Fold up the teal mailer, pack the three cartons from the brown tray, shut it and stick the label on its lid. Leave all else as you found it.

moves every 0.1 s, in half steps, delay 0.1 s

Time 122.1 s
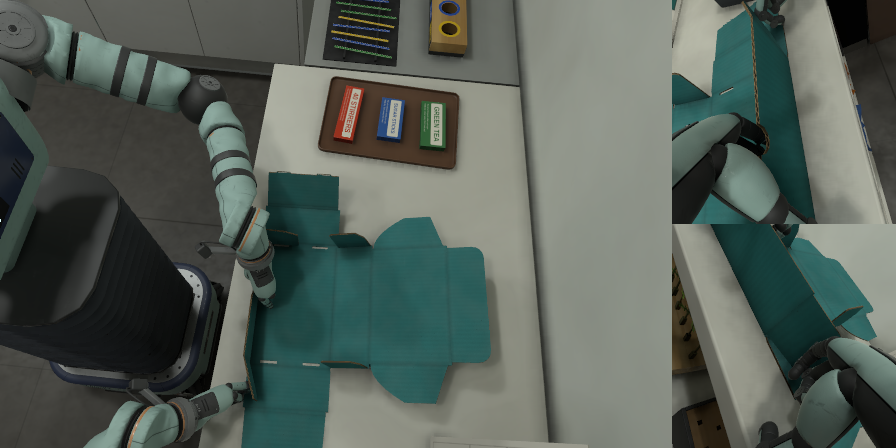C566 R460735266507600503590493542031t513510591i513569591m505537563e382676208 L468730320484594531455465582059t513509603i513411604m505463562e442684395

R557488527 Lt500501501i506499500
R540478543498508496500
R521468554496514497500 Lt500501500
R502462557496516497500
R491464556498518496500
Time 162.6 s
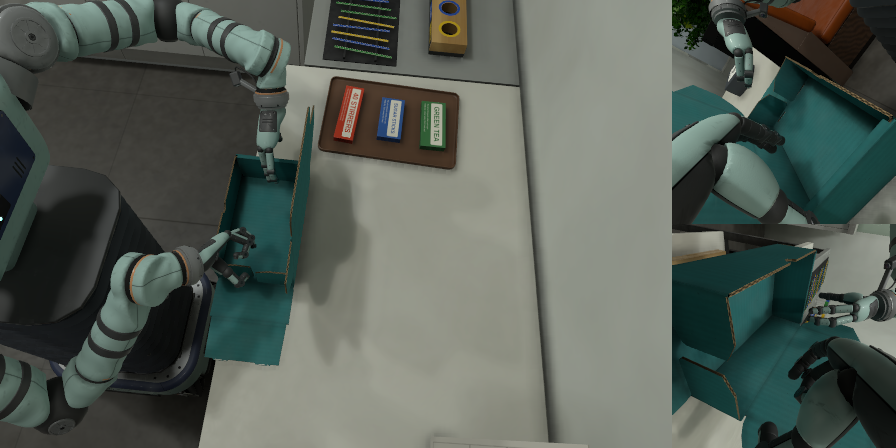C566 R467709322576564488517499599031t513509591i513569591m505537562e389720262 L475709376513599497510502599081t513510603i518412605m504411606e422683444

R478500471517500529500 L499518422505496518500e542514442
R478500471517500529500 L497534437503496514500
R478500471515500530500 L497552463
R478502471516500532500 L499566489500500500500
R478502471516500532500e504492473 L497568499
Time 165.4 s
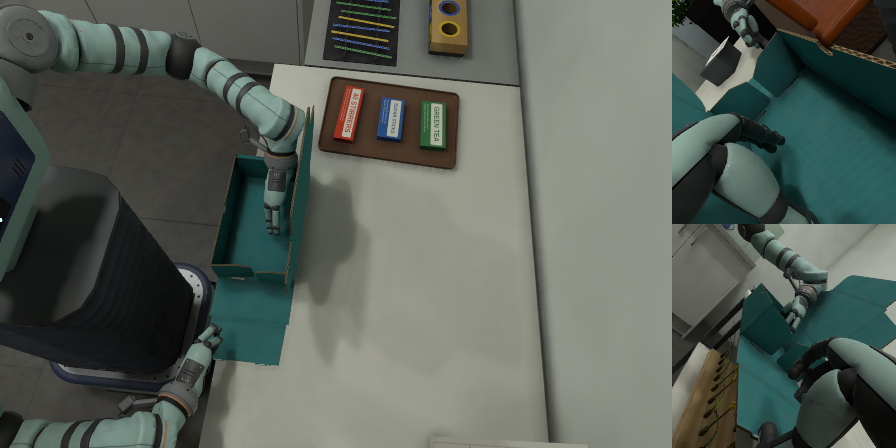C566 R449730289519589542536454581031t513509591i513569591m505537562e366722249 L474730361500600500507500600081t513510603i518412605m504411606e424694431

R499526498 L495522496
R497528499 L497524495
R496524502 L498518496
R500522504 L498516501
R501520506
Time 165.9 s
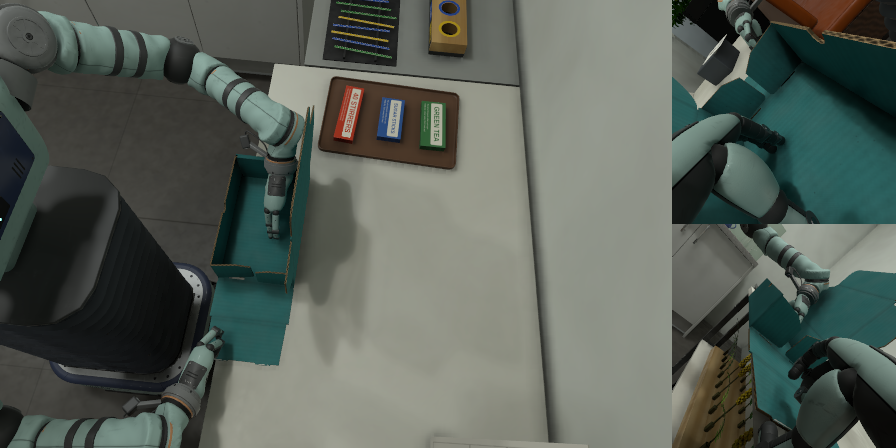C566 R449736289519589542536454581031t513509591i513569591m505537562e364723252 L474734360500600498507502600081t513510603i518412605m504411605e423696430

R503510514 Lm500498501
R504500525e505506522
R503494528 Lm499498501
R504488525
R504480516498500501500
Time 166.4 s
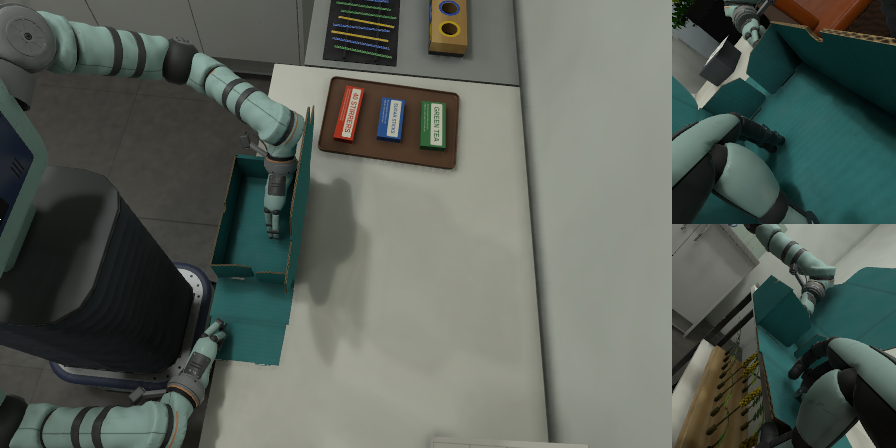C566 R450738294519589542536454581031t513509591i513569591m505537562e365724257 L474734360500600497507502600081t513510603i518412605m504411604e423696430

R503472505495498503500 Lm499497502
R506462504491492505500
R511456508488486504500
R517452516485480505500e569476467 Lm498496501
R520452521481476507500e583468469 Lt500501500
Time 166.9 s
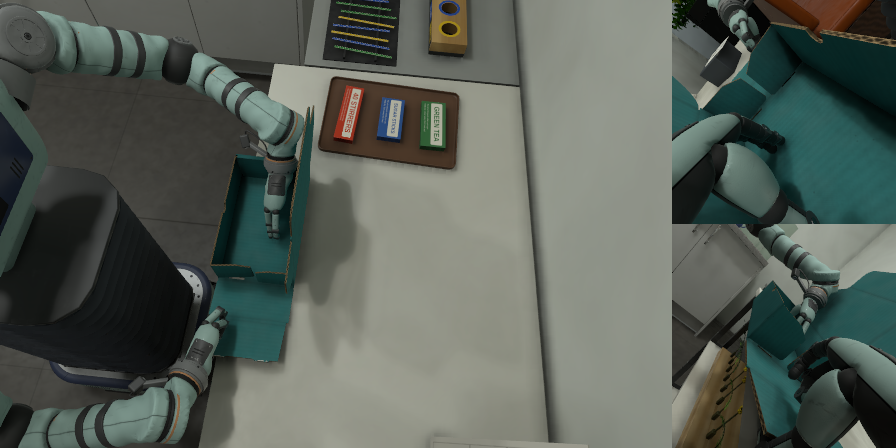C566 R451729297513593535531463587032t514509591i513569591m505537562e376720249 L474734360501600497507503600081t513510603i518412605m504411605e423696430

R520450526482478505500e581464474
R518452531487484505500t497502499e571466486
R511454535492490502500 L496514502m500495500
R505454536
R503456537498500501500
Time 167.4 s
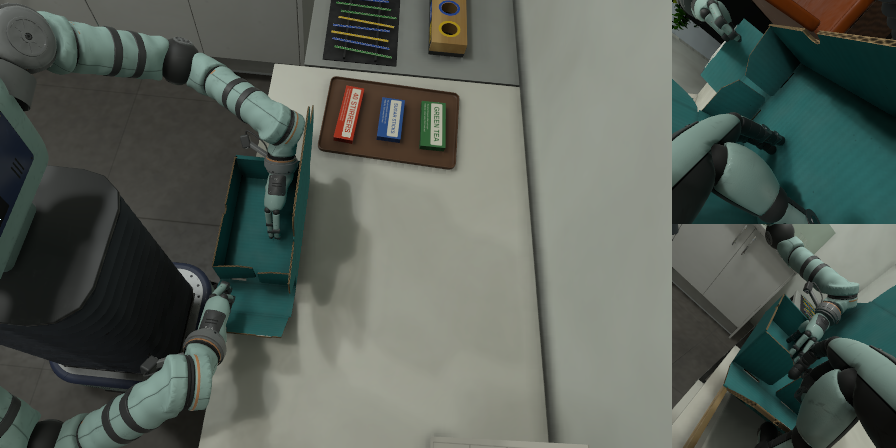C566 R455717305505597524519475595031t513509591i513569591m505537562e393712246 L474734360501600497507503600081t513510603i518412605m502411605e423696430

R503460541498500501500 Lm501496500
R505464545498500501500
R506468546498500501500e538488526
R505474549498500501500e534492532
R503478550e532490531
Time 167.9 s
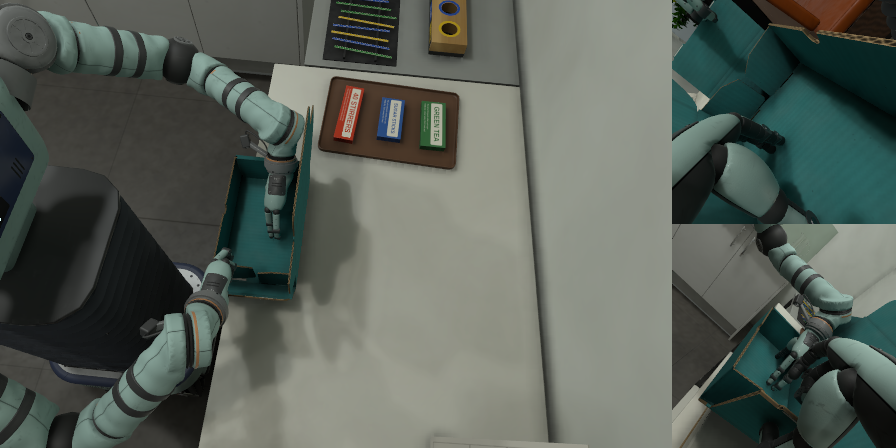C566 R457707317504598522519478596031t512510591i513569591m505537562e404708251 L474734360501600497507503600081t513510603i518412605m503410605e423696430

R505482549e525494532 Lm502496500
R505484549504500498500t500499500e518500536 Lt500502499
R503488546512500496500e504510538 Lm502496501
R503494541521500496500e487522540
R504498538529500494500t501500500
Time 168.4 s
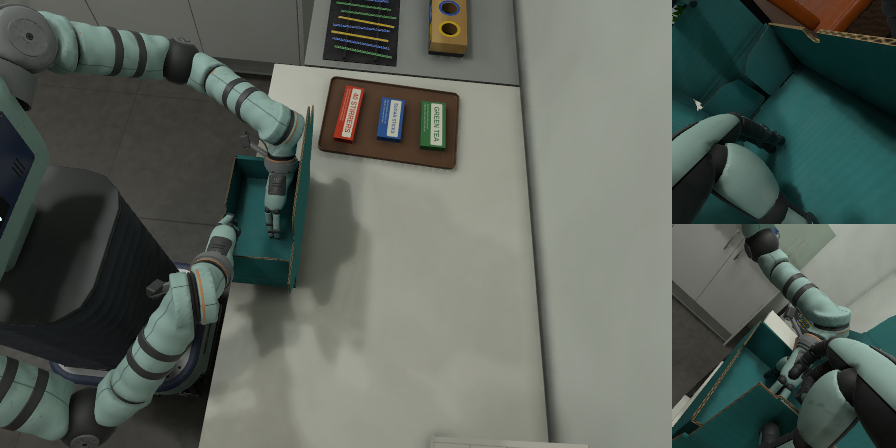C566 R458703331505596527519473594031t512509591i513569591m505537562e407710261 L475734360501600497507503600081t513510603i518412605m503410605e423696430

R502502535532500493500e465532533
R502508530535500493500e463528519
R500514527537500493500e461526511
R500522522537500493500e459524503 Lt500499500
R501524515535500493500e463520498
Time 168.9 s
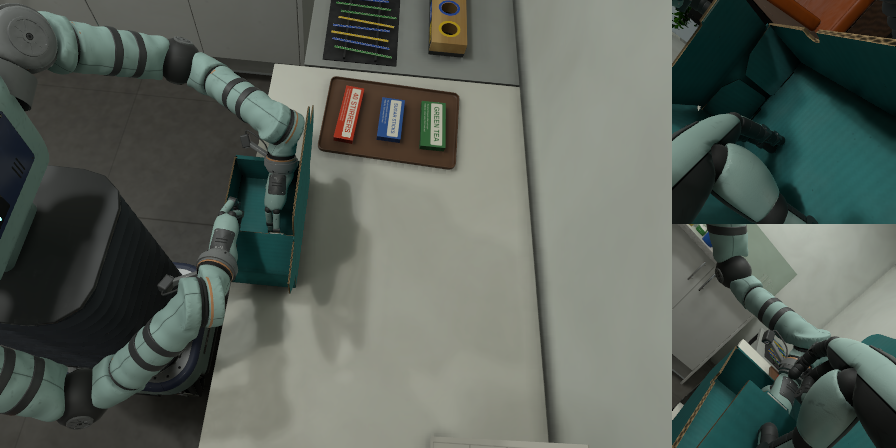C566 R459705341511582556516443581031t513509591i513569591m505537562e397717265 L474734360501600497507503600081t513511603i518412605m503410605e423696430

R501516506521502496500e478512500 Lt500498500
Re491504500 Lt500498500
R500500500502500499500 Lt500497500m502497500
Lt501496501
Lt501495501
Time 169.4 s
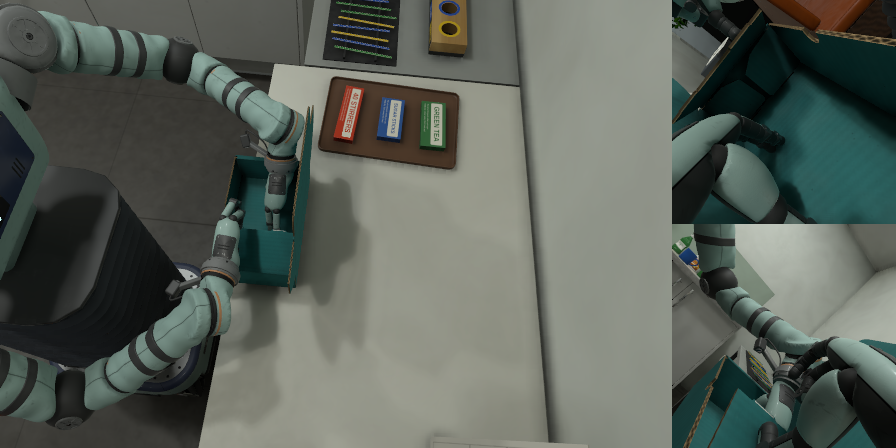C566 R459708343513575565515433573031t513509591i513569591m505537562e394718265 L474734360501600497507503600081t513510602i518412605m503409605e423696430

Lt501494502
Lt501493502m502498501
hold
Lt501494501m502499501
Lt501496501
hold
Lt501498500
Lm503499501
hold
Lt500497501m503500501
hold
Lm502500501
hold
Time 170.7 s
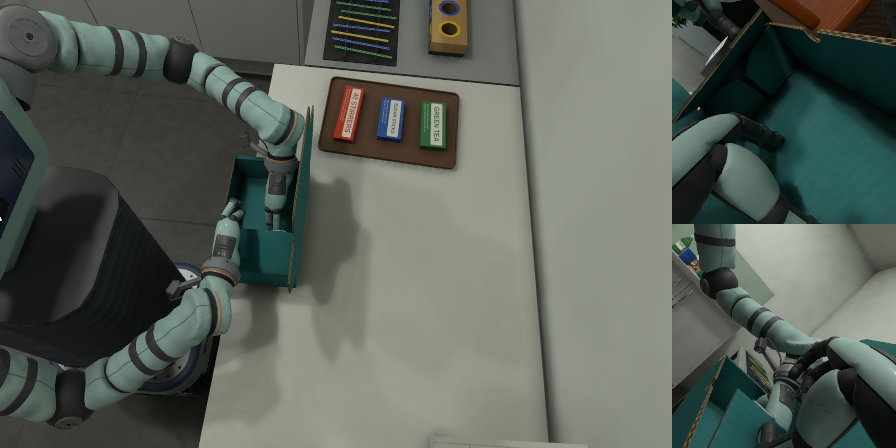C566 R459708343513575565515433573031t513509591i513569591m505537562e394718265 L475734360501600498507502600081t513508603i518412605m504410605e423696430

Lt500497500
Lt500498500
R498496496 Lt499491503i500503501m501503501
R499482485498498501500 Lt499486502i500508500m500509500
R500466469495498503500 Lt499483501i500511500m500512500
R501458462494498501500 Lt500485501i500510500m501513501
R500458460494498501500 Lt500485501i500512500m501514501
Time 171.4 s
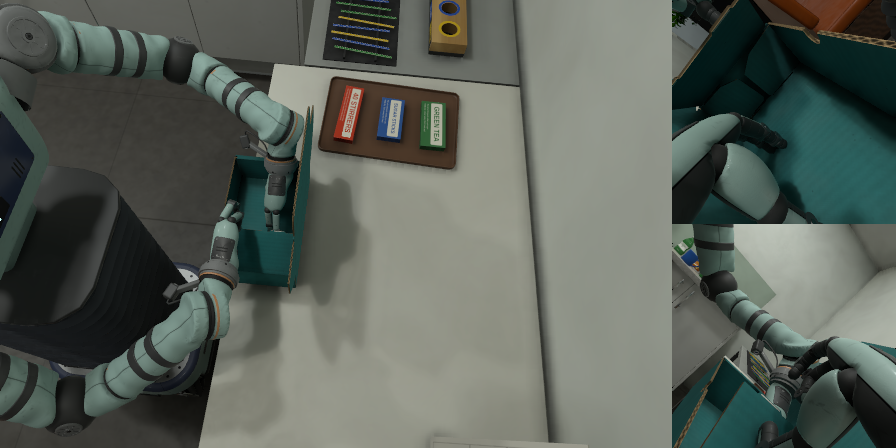C566 R459703338512577563515436575031t513509591i513569591m505537562e397715259 L474734360500600499507501600076t512505604i518420605m503413604e424696430

R502464452492496502500 Lt501486501i500514501m501514501
R504472442489496501500 Lt500486500i500513500
R505484430487496502500e509472448 Lt501486500i500512500m500513500
R507496425486494503500 Lt501486500i500511500m500512500
R507502422486494503500 Lt501487500i500505500m500512500
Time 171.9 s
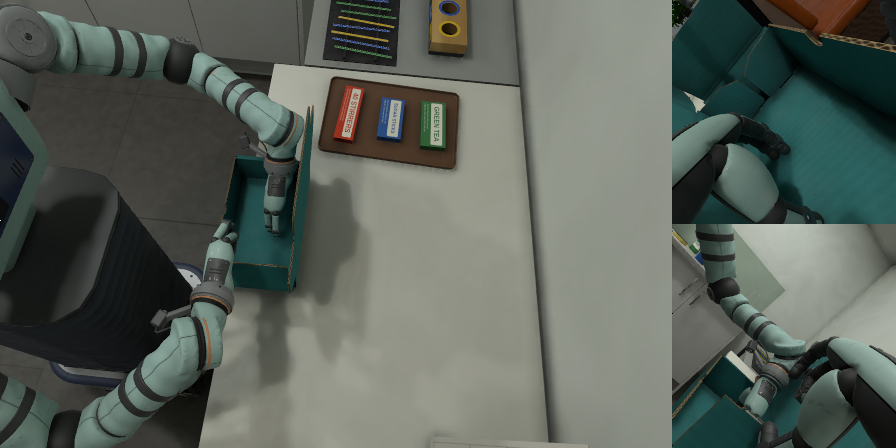C566 R460696321509583556513443582031t513509591i513569591m505537562e401707245 L474734359500600499507501600059t512498604i518428605m503425605e424696430

R509504421486494503500 L497512504m500507500
R512510422483496502500 L499486503
R515516420481496503500 L500456504t501494500m500505500
R515518418481496503500e501468466 L501428502500498500500t500496500i500505500
R511520420480496501500e499474471 L499418503t500499500i500502500m500500501
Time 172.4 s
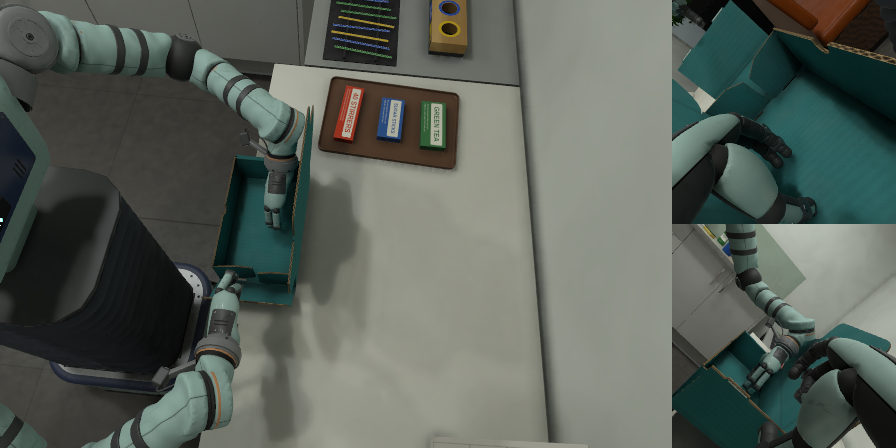C566 R463700298505590542510457590031t513509591i513569591m505537562e400698232 L475728360500600500507500600041t513487604i518432605m503435605e426691432

R509528426483498502500e497480477 L497420513498498496500t501492499i500505499m500501500
R508536437489498501500 L498430528499500494500t500501500i500501500m500500501
R505548457498498501500 L497454551497502490500t500495500i500504500m500503500
R502558477506500499500 L496474572496504484500t500501501i500500501m500501500
R496558488508500498500 L496484581495504482500e452502547
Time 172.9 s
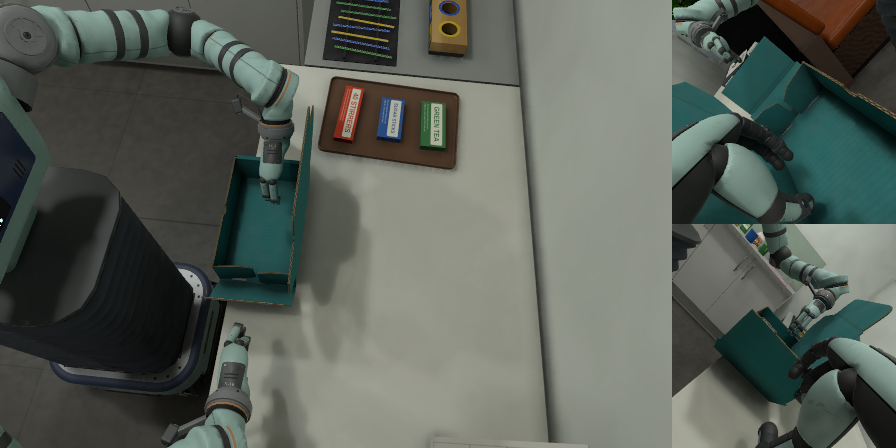C566 R466711281503593536508464593031t513509591i513569591m505537562e396699229 L475710369507600498507501600034t513483604i518437605m503437606e423683442

R495550491508500498500 L495490579496504484500t500502500
R497530495 L496510558498502487500
R497508499502500499500 L498528532
L499520512501500497500
L498504501
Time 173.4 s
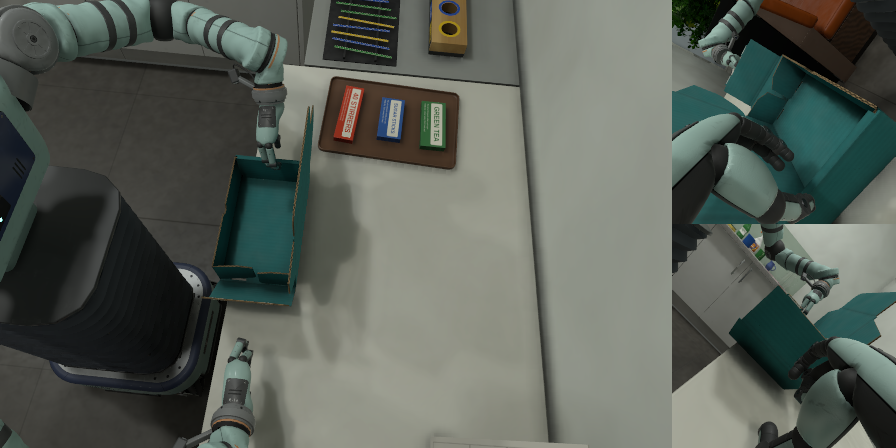C566 R465720280504591541508459591031t513509591i513569591m505537562e394702231 L475713384518598495509503600035t513485604i518436606m503437605e413686449

hold
hold
Rt500500501i499501502m500500501 L498498501
Rt501497506i500506508m499501510
Rt501491511i502513513m499511528
Rt500484511i503515511m498537539 L497498499
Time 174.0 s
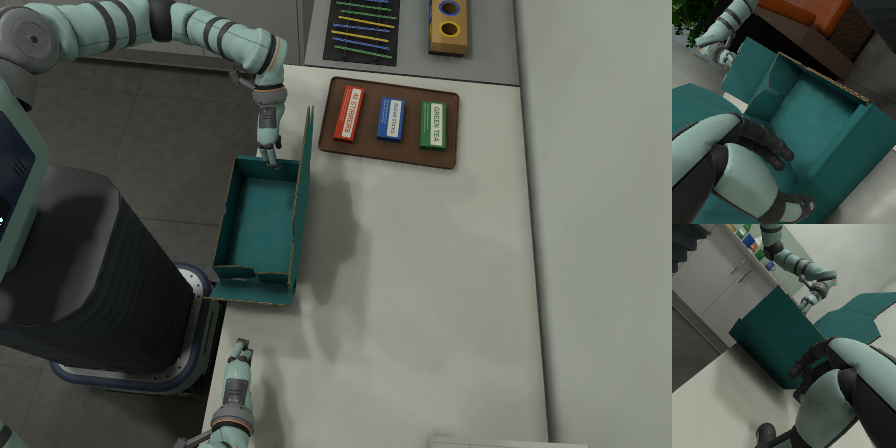C566 R465720279504591540508459591038t514506597i513576599m504537574e394702231 L475713384519598496509503600036t513485604i518436606m503437605e413686449

Rt499484507i504511506m499549532
Rt501489502m499537515
Rt500496500i502502500m500521502
Rt500499500m500510500
Rm500507500
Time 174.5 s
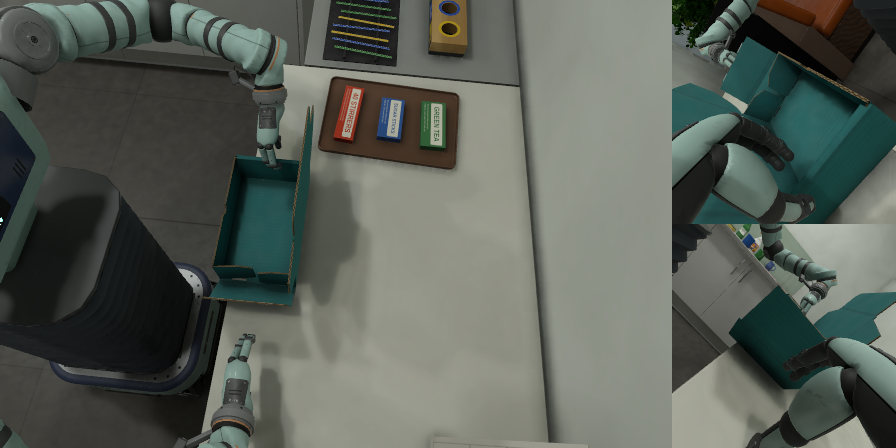C566 R465720279504591540508459591081t514490604i517588605m503586605e394702231 L475713384519598496509503600036t513485604i518436606m503437605e413686449

R499496503t499506501i501494501m500492500 L497506499t500495500i500507499m500505500
R497496508503500501500t499511501i500488501 L497522499
R497496511t499512501i500488501m500489500 L497530499i500506500m500505500
R495494512t500512500i500490500m500490500 L497530499t500496500i500504500m500505500
R495494512502500499500t500503500i500501500m500499500 L497530499t500496500i500504500m500505500
